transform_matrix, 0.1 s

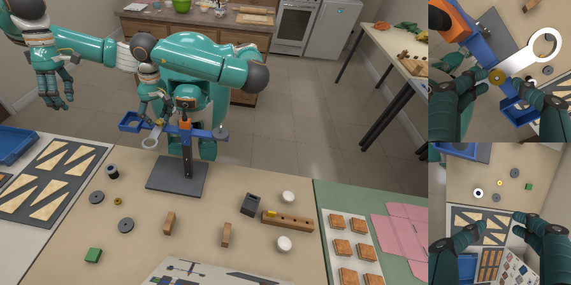R 341 -345 429, 22 0 -98, 98 1 22, 38, tips 0 -28 145, 12 27 147, -12 27 147. L 312 -104 333, 1 -1 -100, 62 -79 1, 34, tips 0 26 146, 12 -25 147, -12 -24 146. Base. Camera 870 26 805, -68 8 -73, 7 100 4
right matrix: -0.008 0.976 0.215 0.341 1.000 0.007 0.005 -0.345 0.003 0.215 -0.977 0.429; gripper: 0.038; thumb: 0.000 -0.028 0.145; index: 0.012 0.027 0.147; middle: -0.012 0.027 0.147
left matrix: 0.787 0.617 0.005 0.312 0.617 -0.787 -0.012 -0.104 -0.003 0.012 -1.000 0.333; gripper: 0.034; thumb: 0.000 0.026 0.146; index: 0.012 -0.025 0.147; middle: -0.012 -0.024 0.146
base: 0.000 0.000 0.000

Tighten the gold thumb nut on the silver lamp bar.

right matrix: -0.008 0.976 0.216 0.340 1.000 0.007 0.005 -0.345 0.003 0.216 -0.976 0.429; gripper: 0.039; thumb: 0.000 -0.028 0.146; middle: -0.012 0.027 0.146
left matrix: 0.721 0.693 0.006 0.312 0.693 -0.721 -0.011 -0.103 -0.003 0.012 -1.000 0.331; gripper: 0.033; thumb: 0.000 0.026 0.145
